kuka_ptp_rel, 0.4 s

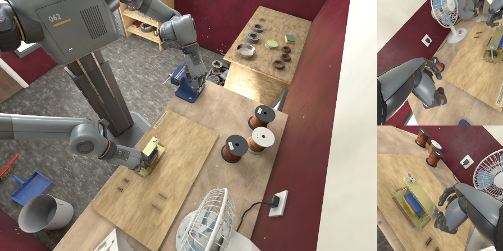R joints 62 74 -87 116 50 -32 42, 564 -165 123, 0 -1 -100, 82 58 0, 5, tips 17 32 107, 25 62 109, 6 43 75, -13 40 66. L joints 12 50 -16 135 39 -85 32, 506 207 231, 0 0 -100, -97 26 0, 9, tips 17 -28 108, 26 -65 109, 6 -43 74, -13 -40 67. Torso joints 789. Camera 840 -206 790, -32 40 -86, 72 69 5

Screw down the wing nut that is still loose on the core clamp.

R: PTP_REL {A1 9.20, A2 -2.51, A3 -2.60, A4 -8.01, A5 47.52, A6 1.02, A7 -58.65}
R: GRIP(4.1)
L: PTP_REL {A1 0.19, A2 0.00, A3 -0.01, A4 0.06, A5 0.08, A6 -0.21, A7 0.09}
SET_torso({t1 -1.1})
